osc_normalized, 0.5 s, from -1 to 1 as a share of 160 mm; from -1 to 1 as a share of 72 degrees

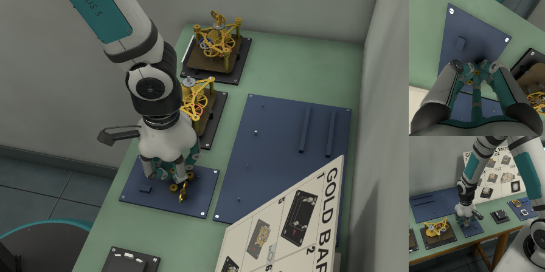R 466 -121 15, 0 -1 -100, 89 46 0, 10, tips 0 -13 146, 12 -4 146, 8 10 146, -8 11 146, -13 -4 146. Base. Camera 421 -609 711, 14 61 -78, 95 -30 -6

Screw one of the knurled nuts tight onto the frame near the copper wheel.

[0.000, 0.003, 0.045, 0.000, 0.000, 0.000, 1.00, 0.000, 0.000, 0.000, 0.000, 0.000, 0.000, 0.000, 0.000, 0.000, 0.000, 0.000, 0.000, 0.000, 0.000, 0.000, 0.000, 0.000, 0.000]
